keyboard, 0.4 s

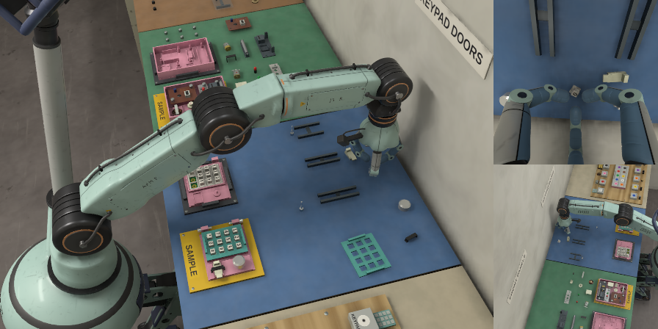R 247 910 807, 0 100 1, 21 -1 98, 22, tips 0 -19 132, 17 9 133, -17 9 133. Base. Camera 936, -5 74 67, 100 6 0

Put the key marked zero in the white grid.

> f8 e1 x1
